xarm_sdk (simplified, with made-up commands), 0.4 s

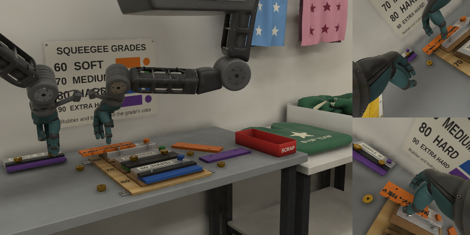R 326 101 930, 0 2 -100, 100 -8 0, 62, tips 15 8 125, 24 85 126, 7 85 125, -10 40 66. L 241 289 946, 0 -1 -100, -97 24 0, 13, tips 15 -33 124, 24 -61 126, 6 -61 126, -10 -40 66. Base. Camera -773 578 1236, 80 -56 -21, -58 -82 -3
right.set_servo_cartesian([325.5, 100.7, 930.4, 179.9, -1.0, 85.6])
right.set_gripper_position(547)
right.move_thumb(15.1, 8.2, 124.6)
right.move_index(23.8, 84.9, 125.7)
right.move_middle(6.6, 85.0, 125.4)
right.move_ring(-9.9, 40.3, 65.8)
left.set_servo_cartesian([240.6, 289.2, 945.6, -179.8, -0.3, -104.1])
left.set_gripper_position(117)
left.move_thumb(15.2, -32.9, 124.4)
left.move_index(23.6, -61.4, 125.8)
left.move_middle(5.9, -60.8, 125.6)
left.move_ring(-10.0, -40.4, 65.9)
base.move(0.0, 0.0, 0.0)

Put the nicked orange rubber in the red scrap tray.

right.set_servo_cartesian([327.2, 111.3, 931.4, 180.0, -0.2, 85.8])
right.set_gripper_position(544)
right.move_thumb(15.2, 8.2, 124.6)
right.move_index(23.8, 84.4, 125.6)
right.move_middle(6.5, 85.1, 125.4)
right.move_ring(-9.9, 40.0, 65.8)
left.set_servo_cartesian([240.0, 289.8, 945.5, -179.9, -0.4, -104.3])
left.set_gripper_position(120)
left.move_thumb(15.2, -33.2, 123.9)
left.move_index(23.6, -61.3, 125.8)
left.move_middle(5.9, -60.4, 125.2)
left.move_ring(-10.0, -40.3, 65.1)
